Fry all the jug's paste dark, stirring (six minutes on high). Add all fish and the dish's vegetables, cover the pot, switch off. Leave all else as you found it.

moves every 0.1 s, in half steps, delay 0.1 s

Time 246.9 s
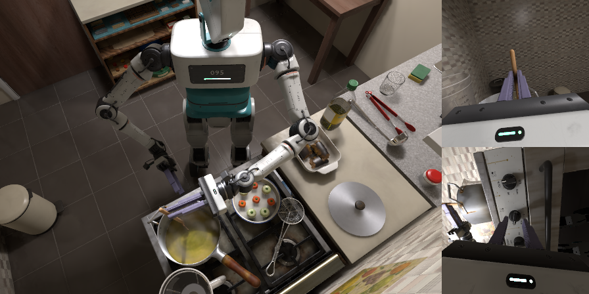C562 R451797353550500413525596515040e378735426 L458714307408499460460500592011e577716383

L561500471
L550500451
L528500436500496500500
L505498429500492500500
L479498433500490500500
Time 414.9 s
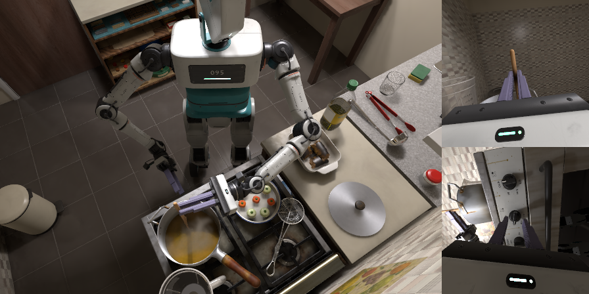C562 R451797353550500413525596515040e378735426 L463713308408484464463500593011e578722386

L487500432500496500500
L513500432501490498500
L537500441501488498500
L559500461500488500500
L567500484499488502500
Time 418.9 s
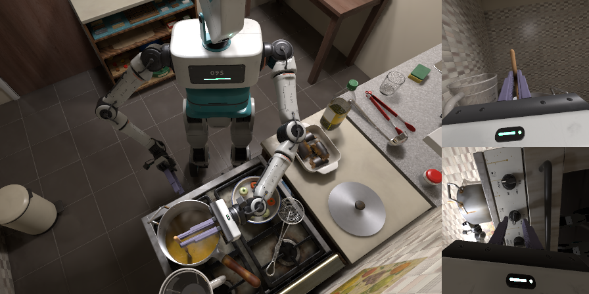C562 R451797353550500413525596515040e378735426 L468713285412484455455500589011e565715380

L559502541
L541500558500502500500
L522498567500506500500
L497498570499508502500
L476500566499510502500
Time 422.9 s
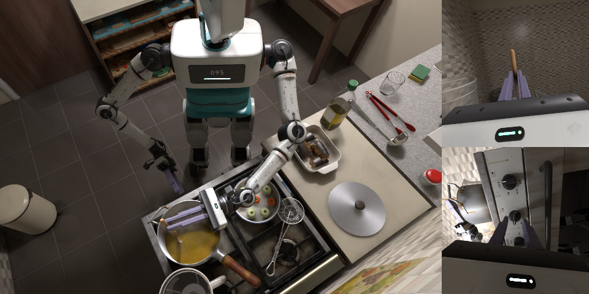C562 R451797353550500413525596515040e378735426 L456713297408484463462500593011e563717381

L557500456500490500500
L567500478500490500500
L572500499500492500500
L566500524500494500500
L553500545
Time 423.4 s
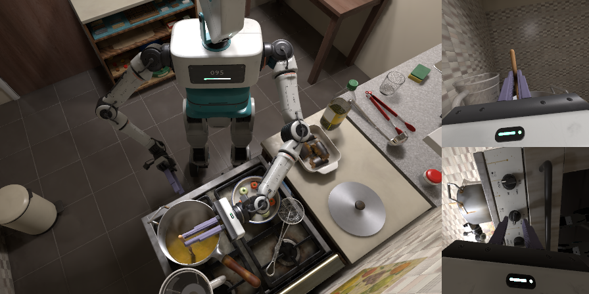C562 R451797353550500413525596515040e378735426 L472713286413484454453500588011e569717381

L534498561500502500500
L513500564500506500500
L502500542
L498500514
L499500502
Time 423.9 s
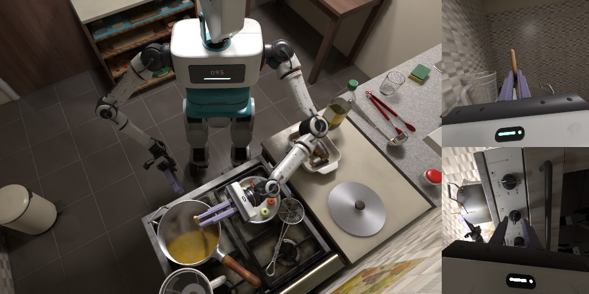C562 R451797353550500413525596515040e378735426 L480713299412485454454500589011e586721389

hold
hold
hold
hold
L478500521500506500500
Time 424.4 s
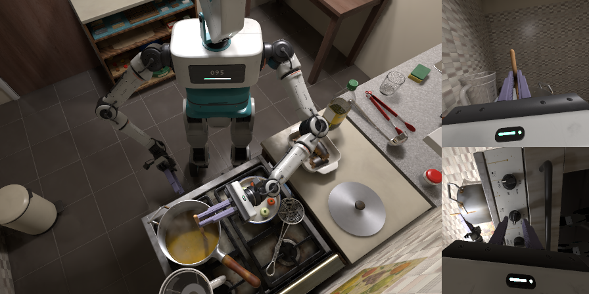C562 R451797353550500413525596515040e378735426 L480713300412485455454500589011e586721389

L455500542500512500500
L438500531500512500500
L435500502500512500500
L448500468
L470500447500498500500e441482476
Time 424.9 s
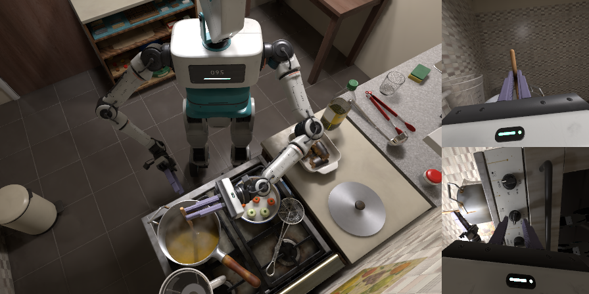C562 R451797353550500413525596515040e378735426 L468713305408485463462500593011e580720386

L508500447500486500500e476494490
L542498461500480500500e517506507
L555500497e549510518
L542500534
L505500552500510500500
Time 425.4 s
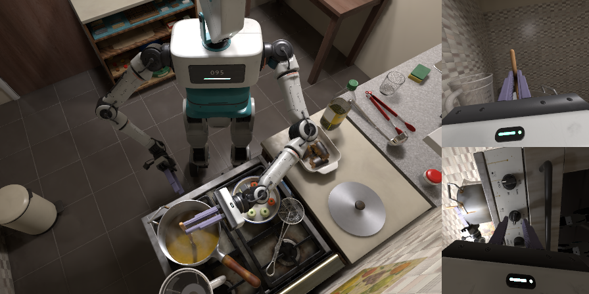C562 R451797353550500413525596515040e378735426 L471713295412485455454500589011e577719384

L467498549499518502500
L442498520499514502500
L437502485500506500500
L453500455501500498500
L481500436501492498500
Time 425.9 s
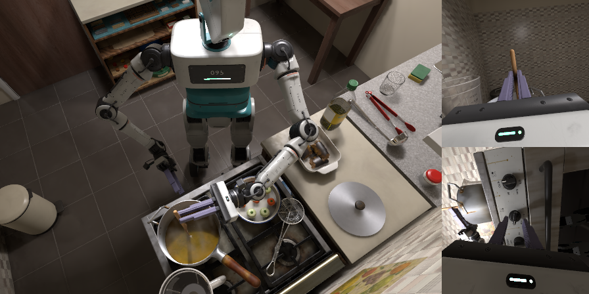C562 R451797353550500413525596515040e378735426 L465713303408484463463500593011e574720384

L514500432500488500500
L541500441500488500500
L559500461500488500500
L569500485500490500500
L570500513500494500500
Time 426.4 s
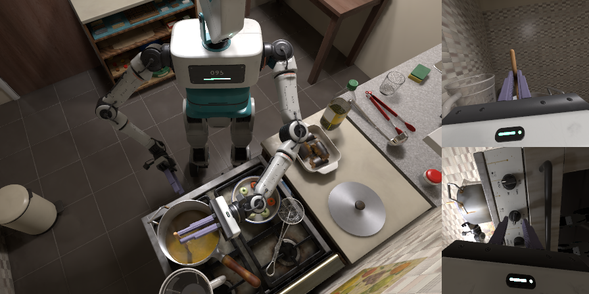C562 R451797353550500413525596515040e378735426 L466713288411484457456500590011e567717381

L561498536e580508526
L543500554e578508532
L525500566499506502500
L501500572499508502500
L481498568500510500500
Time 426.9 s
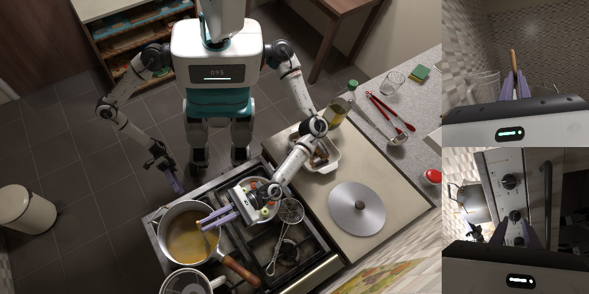C562 R451797353550500413525596515040e378735426 L482713297413484454453500588011e586720388

L459500559500510500500
L443500544500510500500
L432500524500510500500
L428500503500508500500
L433500479500504500500
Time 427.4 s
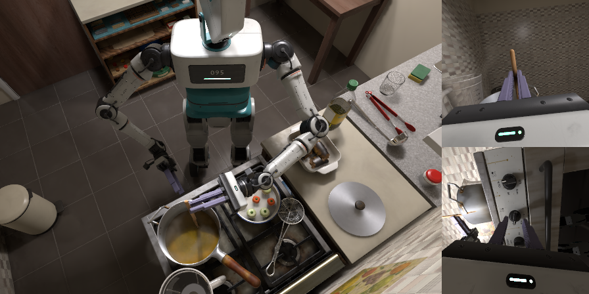C562 R451797353550500413525596515040e378735426 L471713311409484462461500592011e586722389

L442500461500502500500
L460500445500500500500
L479500433500496500500
L504500431500492500500
L524500434500490500500
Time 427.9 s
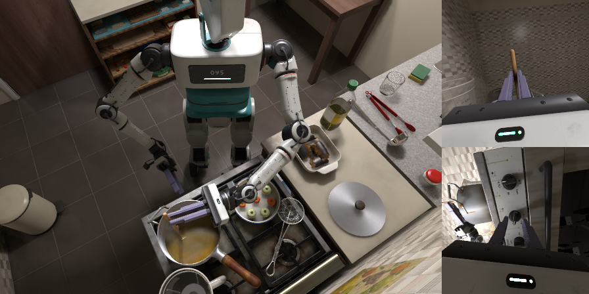C562 R451797353550500413525596515040e378735426 L457713299408484464463500593011e567719382

L547500448501488498500e504484495
L563498467500488500500e536494502
L569500494500490500500
L565502522500492500500
L546500547500498500500
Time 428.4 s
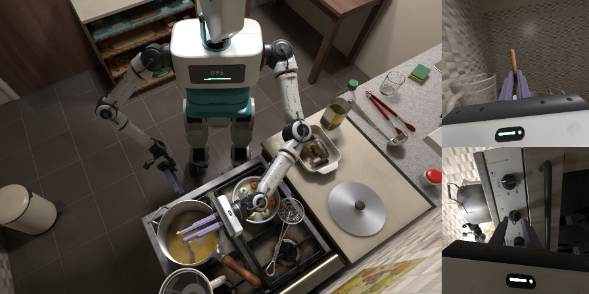C562 R451797353550500413525596515040e378735426 L470713288412484455454500589011e570717382

L522498563500504500500
L487498559500512500500
L458500545499516502500
L442500511499514502500
L446502478500508500500
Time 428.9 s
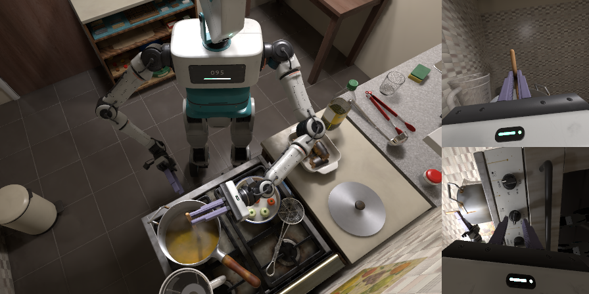C562 R451797353550500413525596515040e378735426 L474713301411485458458500591011e582720386

L482500454501496498500
L519500447501484498500
L548498476500484500500
L558500513500490500500
L538500545499500502500
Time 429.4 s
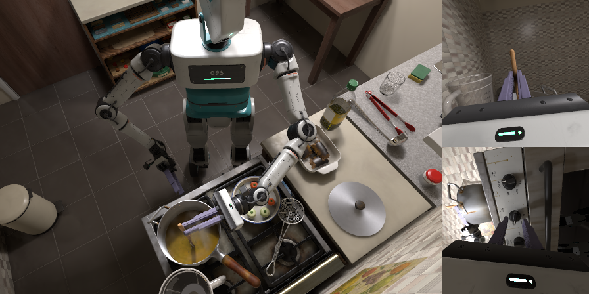C562 R451797353550500413526596515040e378735426 L471713294412485455455500589011e575719384

L506500565499510502500e544502518
L470498557500514500500e514494503
L446500538500514500500
L430500513500512500500
L433500484
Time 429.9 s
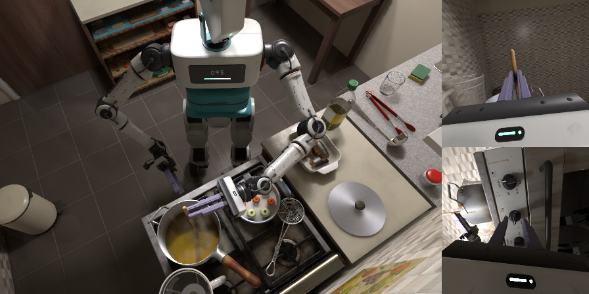C562 R451797353550500413525596515040e378735426 L469713307409484461461500592011e583721387

L446498457
L466502439500496500500
L491500432500492500500
L510500433500490500500
L513498458
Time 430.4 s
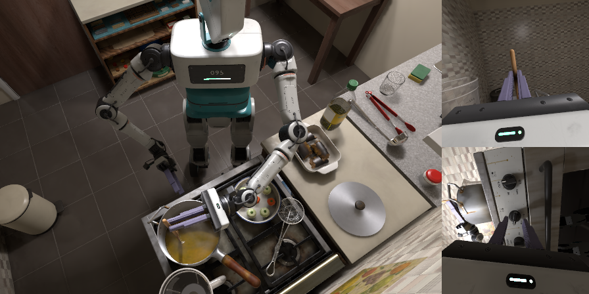C562 R451797353550500413525596515040e378735426 L458713297409484463462500593011e564718381

hold
hold
hold
hold
hold
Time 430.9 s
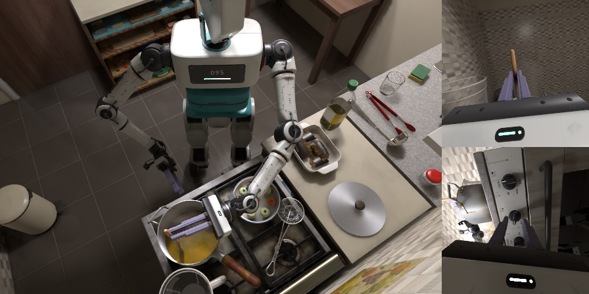C562 R451797353550500413525596515040e378735426 L459713290410484460459500591011e560716380

hold
L525500480500494500500
L553500465500490500500
L569502474500492500500
L571500494500494500500
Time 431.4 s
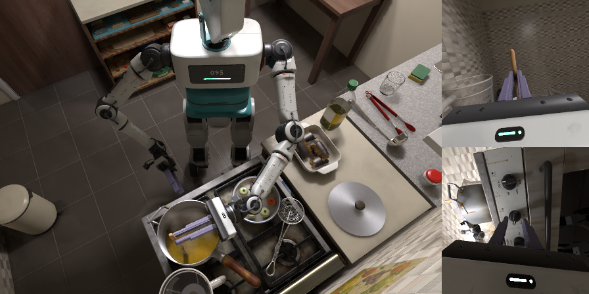C562 R451797353550500413526596515040e378735426 L463713287411484457456500590011e562716380

L568500519500496500500e579506517
L558498539
L542498556
L524500568500504500500
L501500572500508500500
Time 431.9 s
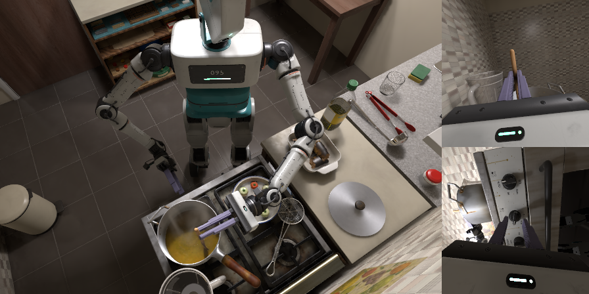C562 R451797353550500413525596515040e378735426 L481713292413485453452500588011e583718386

L479498567499510502500
L458498556499510502500
L442500543500510500500
L431500522500510500500
L430500497500508500500
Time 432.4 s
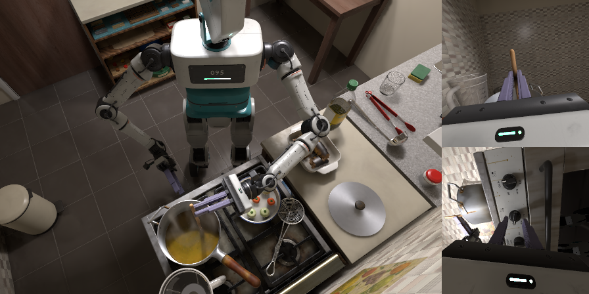C562 R451797353550500413525596515040e378735426 L474713309410484460459500591011e588722390

L438500473500506500500
L450500454
L475500438501496498500
L502500432501492498500e456476482
L530500441500488500500e486484492
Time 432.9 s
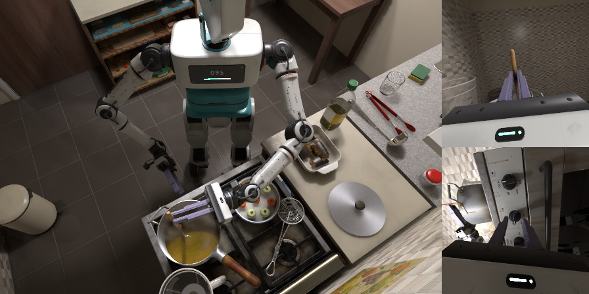C562 R451797353550500413526596515040e378735426 L460713300408484463463500593011e570719382

L551500458500486500500
L563500489500486500500
L557500523500490500500
L530500549499502502500
L495498556499514502500
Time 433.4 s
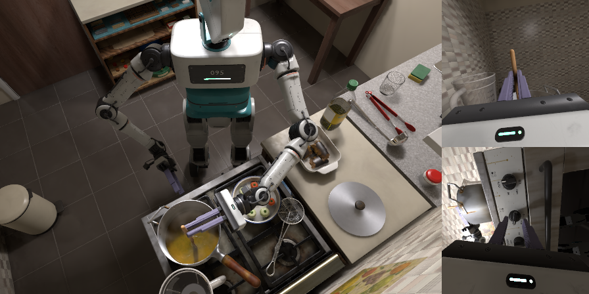C562 R451797353550500413525596515040e378735426 L473713293413485453453500588011e577719384

L460498534500518500500
L445498503498514499500
L462502467500502500500
L493500443500488500500
L531500450500484500500
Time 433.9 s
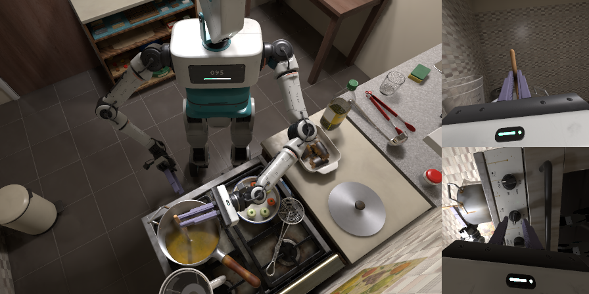C562 R451797353550500413526596515040e378735426 L465713298409484462462500592011e572718383

L557500471500486500500
L567500505500492500500
L556498538
L532500560500504500500e567506527
L505500569500510500500
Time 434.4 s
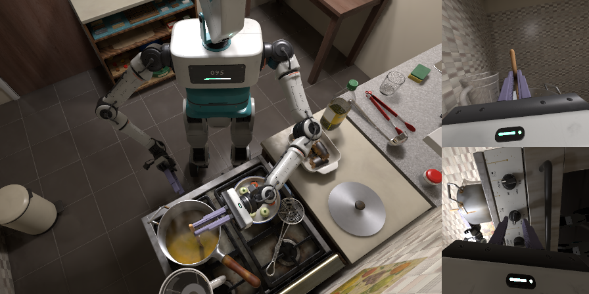C562 R451797353550500413525596515040e378735426 L477713293413484453453500588011e581720386

L474500565500512500500
L452500554500512500500
L437500533500510500500
L430500508500508500500
L431500483500506500500
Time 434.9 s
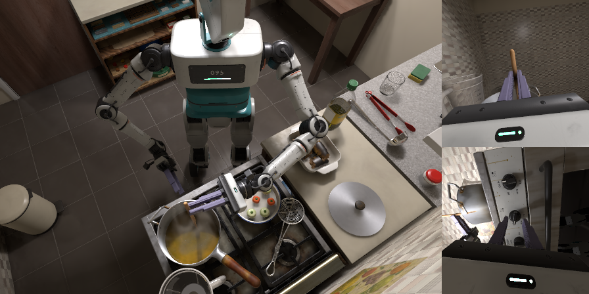C562 R451797353550500413525596515040e378735426 L472713309409484461460500592011e585722388

L439500464
L457500446500498500500
L475500434500494500500
L498498430500492500500
L519500432500492500500
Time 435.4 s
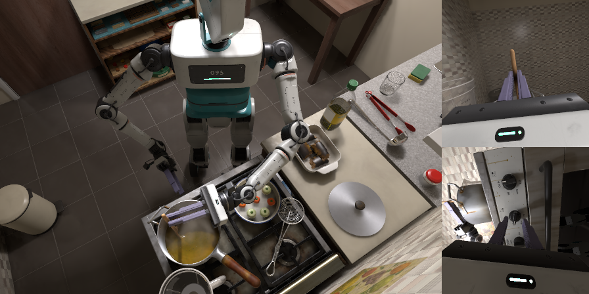C562 R451797353550500413525596515040e378735426 L456713299408484463463500593011e566719381

L541500441500490500500
L556500453500490500500
L567500473500490500500e542494502
L571500494500492500500e568502513
L567500521500494500500
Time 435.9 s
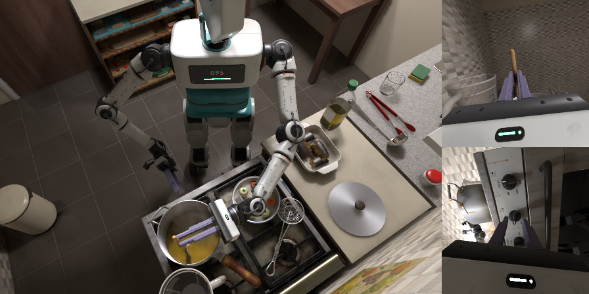C562 R451797353550500413526596515040e378735426 L466713285411484456456500590011e564715380

L559500541
L539500557500502500500
L519500566500504500500
L492500568500508500500
L470500563500512500500
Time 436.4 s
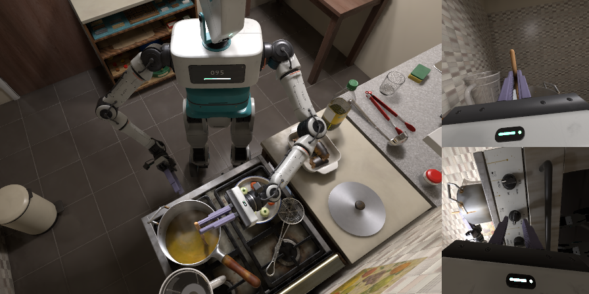C562 R451797353550500413525596515040e378735426 L481713296413485454453500588011e585720388

L449500546500512500500
L435500523499512502500
L432498492500510500500
L443500464500506500500
L472500446500498500500
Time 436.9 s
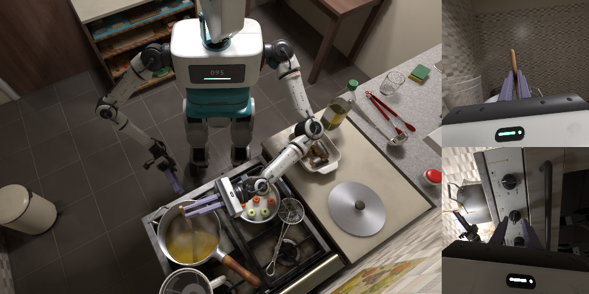C562 R451797353550500413525596515040e378735426 L469713306409484462462500592011e580720386

L499502439500490500500e461484484
L508498460e482486491
Le496494498
hold
hold
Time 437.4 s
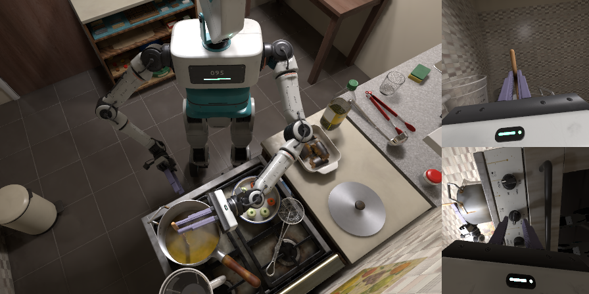C562 R451797353550500413525596515040e378735426 L464713295410484460460500592011e570717382

hold
hold
hold
L530500495500492500500
L555500497500484500500
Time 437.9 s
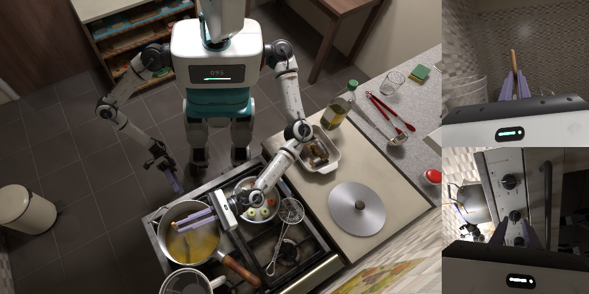C562 R451797353550500413525596515040e378735426 L464713295410484460460500591011e570717382

L549500524500494500500
L518500551500508500500
L479500547500516500500
L448500527500516500500
L442500489
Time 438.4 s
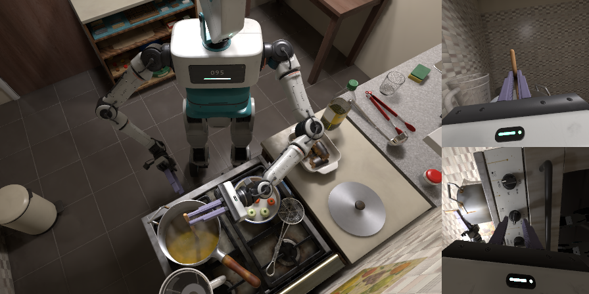C562 R451797353550500413525596515040e378735426 L471713302410484459459500591011e581720386

L455500456500500500500
L486500438500492500500
L517500436500486500500
L546500450500486500500
L563500472500488500500
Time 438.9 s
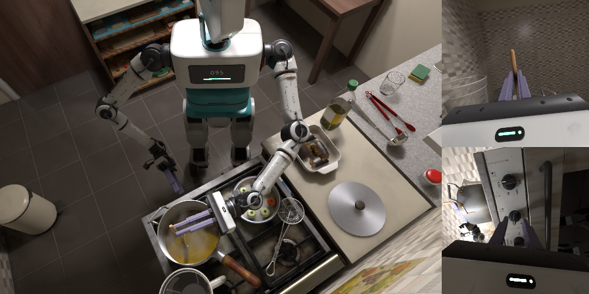C562 R451797353550500413526596515040e378735426 L463713293410484460459500591011e566717381

L571500501500492500500
L567500527
L550498548
L530498564500504500500e568506530
L506500571500508500500e550504525
